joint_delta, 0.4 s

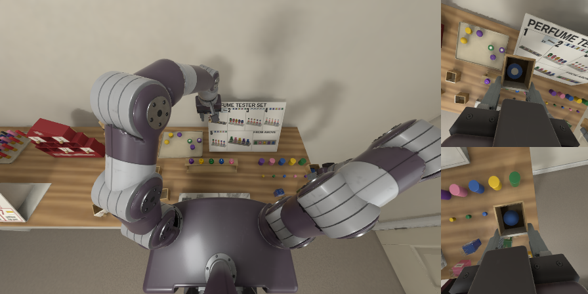R joints 60 8 48 100 40 21 -98, 275 -462 119, 26 0 -97, 1 -100 0, 52. L joints -22 15 13 91 -9 49 34, 484 47 311, 24 3 -97, 12 -99 0, 52. Torso joints 728. Base. Head 0 57. Camera 12 -2 791, 54 0 -84, 0 -100 0

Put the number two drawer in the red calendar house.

R501499500501500501499490 L516561483428499518491490 B500500500
